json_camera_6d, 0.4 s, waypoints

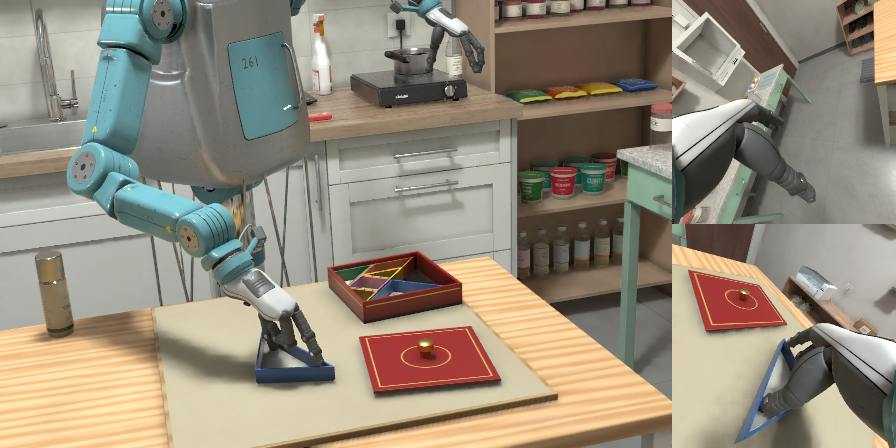R -69 192 1358, 25 89 39, 64 16 -75, 56, tips 17 1 125, 22 107 123, 6 36 72. L 269 -361 2073, 6 95 31, -87 -10 48, 96, tips 15 12 123, 21 -106 124, 4 -106 125. Base. Camera 641, -6 -95 -31
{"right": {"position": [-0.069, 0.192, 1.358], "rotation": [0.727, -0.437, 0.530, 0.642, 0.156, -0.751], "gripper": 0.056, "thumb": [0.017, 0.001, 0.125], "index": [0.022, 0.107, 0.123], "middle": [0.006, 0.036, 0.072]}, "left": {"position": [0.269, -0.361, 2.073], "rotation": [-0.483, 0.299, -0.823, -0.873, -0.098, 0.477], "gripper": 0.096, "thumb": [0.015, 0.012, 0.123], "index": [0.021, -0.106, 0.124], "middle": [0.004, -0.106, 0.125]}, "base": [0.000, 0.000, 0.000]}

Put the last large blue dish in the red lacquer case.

{"right": {"position": [-0.070, 0.198, 1.364], "rotation": [0.730, -0.434, 0.528, 0.648, 0.196, -0.736], "gripper": 0.039, "thumb": [0.017, 0.003, 0.124], "index": [0.021, 0.098, 0.126], "middle": [0.006, 0.036, 0.073]}, "left": {"position": [0.270, -0.360, 2.071], "rotation": [-0.484, 0.300, -0.822, -0.873, -0.100, 0.477], "gripper": 0.096, "thumb": [0.015, 0.012, 0.123], "index": [0.021, -0.106, 0.124], "middle": [0.004, -0.106, 0.125]}, "base": [0.000, 0.000, 0.000]}
